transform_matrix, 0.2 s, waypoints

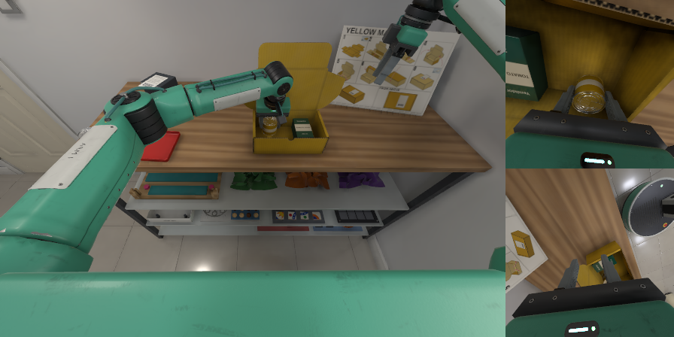R 667 -374 1101, 0 14 -99, -94 34 5, 44. L 697 -72 902, 26 1 -97, -1 100 1, 57. Base. Head 0 52. Camera 131 -3 1355, 61 0 -79, -1 -100 0
right matrix: -0.340 -0.940 0.001 0.667 -0.931 0.337 0.141 -0.374 -0.133 0.047 -0.990 1.101; gripper: 0.044
left matrix: -0.967 -0.011 0.256 0.697 -0.008 1.000 0.011 -0.072 -0.256 0.009 -0.967 0.902; gripper: 0.057
base: 0.000 0.000 0.000
head: -0.006 0.908

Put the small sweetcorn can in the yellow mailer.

right matrix: -0.340 -0.940 0.001 0.667 -0.931 0.337 0.139 -0.374 -0.131 0.046 -0.990 1.101
left matrix: -0.967 -0.011 0.256 0.698 -0.008 1.000 0.013 -0.071 -0.256 0.011 -0.967 0.902; gripper: 0.047
head: -0.007 0.907
